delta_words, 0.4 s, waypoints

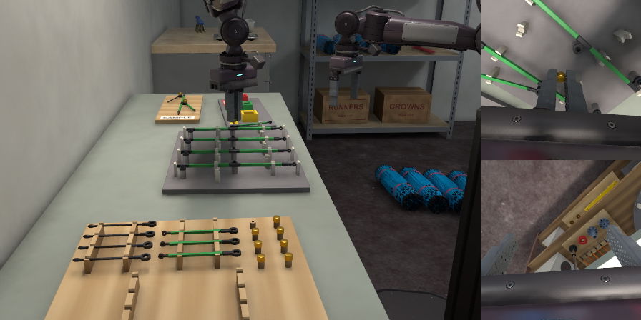R 295 331 1404, 0 100 0, -63 0 -78, 110. L -17 329 1204, 0 100 -1, -81 0 -59, 10. Base. Camera 412, 0 35 94, 100 0 0

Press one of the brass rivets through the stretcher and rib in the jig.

R right 0 tipaway 0 L left 3 down 2 away 55 ccw 5 close 10 B500500500
